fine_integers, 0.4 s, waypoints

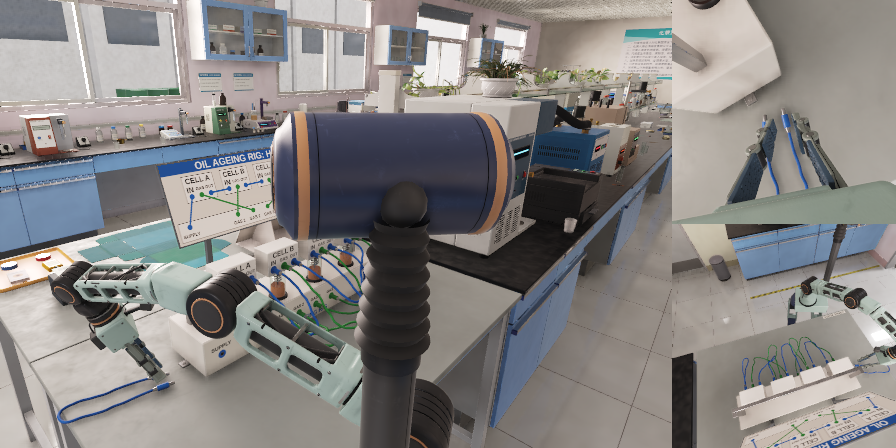R 552 341 63, 4 -40 -91, -99 -10 0, 29. Base. Camera -359 339 727, 84 -43 -34, -45 -89 2
55236,34101,6319,20973,-18967,4436,2949,0,0,0

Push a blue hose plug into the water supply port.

55142,34148,2250,20980,-18961,4435,2949,5,-22,0
